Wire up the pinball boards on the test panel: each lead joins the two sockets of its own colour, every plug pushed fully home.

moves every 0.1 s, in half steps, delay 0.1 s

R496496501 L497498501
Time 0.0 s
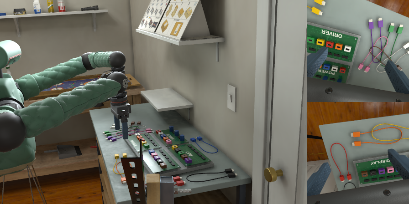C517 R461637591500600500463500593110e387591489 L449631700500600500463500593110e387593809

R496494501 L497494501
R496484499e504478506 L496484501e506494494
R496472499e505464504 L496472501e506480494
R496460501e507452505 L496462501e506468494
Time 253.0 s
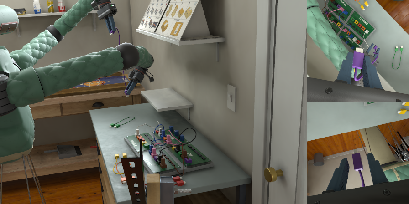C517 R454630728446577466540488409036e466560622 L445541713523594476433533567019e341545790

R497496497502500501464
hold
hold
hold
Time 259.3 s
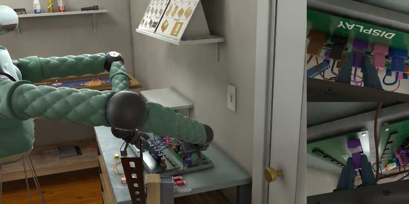C517 R531676616476570568406500467013e477579488 L496677624568569524467500594019e437582721

hold
R497500503
R497490503
R495480507
R492476510
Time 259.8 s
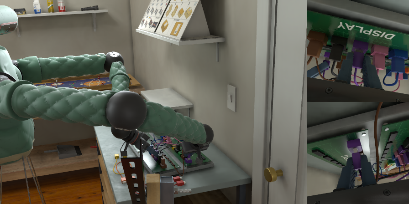C517 R531676616476570567406500467013e477578488 L496677624568569525466499594019e437582721

R491488512
R492502510
R499508496
R508504477
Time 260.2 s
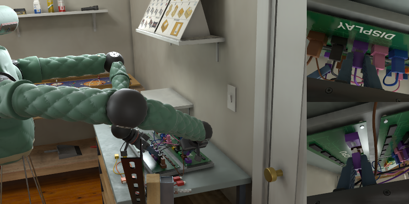C517 R530674618476570567406500467013e477577489 L496677624568569524467500594019e437582721

R511500464
R510498461
R510500467
R506502479
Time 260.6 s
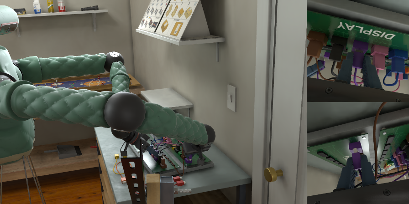C517 R533675611476570568406500467013e475579484 L496677624568569525467499594019e437582721

R500494494
R495482509
R489482524
R486490533
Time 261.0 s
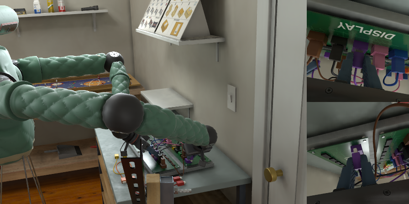C517 R534674609476570567406500467013e475578484 L496677624568569525467499594019e437582721

R487496531
R489498526
R492498516
hold
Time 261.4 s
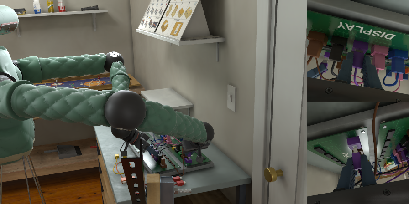C517 R531674616476570567406500467013e476578488 L496677624568569524467500594019e437582721

hold
hold
R497498501501500503500
R497500501
R497504503501498503500
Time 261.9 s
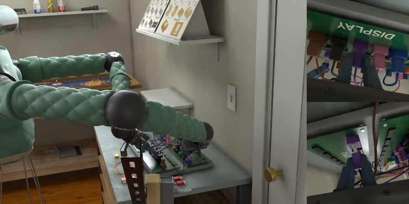C517 R531674616475569568406499467013e476578488 L496677624568569525467499594019e437582721

R497506503
R497510501
R498508499
R498506499
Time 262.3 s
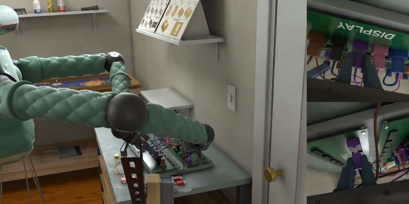C517 R531676617474569568406498466013e477580488 L496677624568569524467500594019e437582721

R498506499
R498506499
R498506499
hold
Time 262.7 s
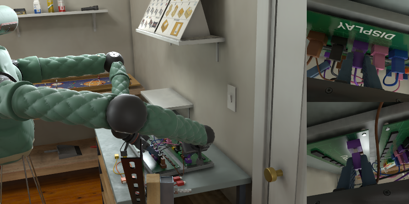C517 R531676617474568568406498466013e477581489 L496677624568569524467500594019e437582721

hold
R498508499 L497506501
R498510499 L497512501
R498516499 L497518501
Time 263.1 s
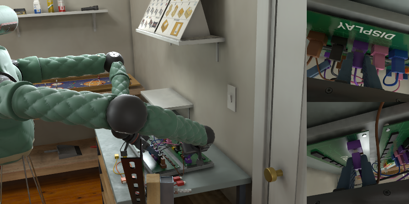C517 R531677617474568568406498466013e477581489 L496677624568569525467500594019e438582721

R498522499 L497524501
R498524499 L497526501
R498520499e510512520 L497520501
L497522501
